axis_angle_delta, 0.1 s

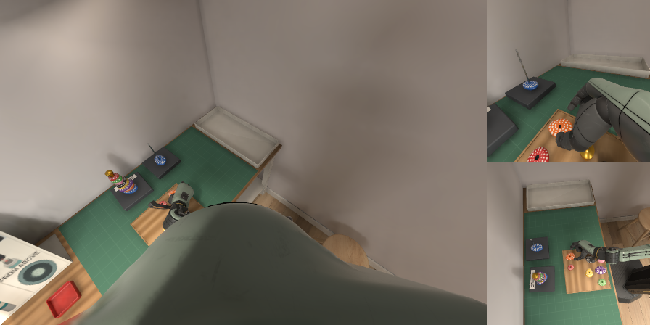R 487 291 68, 35 53 -77, 84 -55 0, 35, tips 20 19 148, 20 94 150, 8 53 89, -13 49 80. Base. Camera 99 -9 900, 53 -7 -84, -13 -99 0

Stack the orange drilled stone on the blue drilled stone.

position: 0.2 0.2 -0.1; rotation: 0.52 0.55 0.65 0.1; thumb: 0.0 0.0 0.0; index: 0.0 0.0 0.0; middle: 0.0 0.0 0.0; ring: 0.0 0.0 0.0
base: 0.0 0.0 0.0
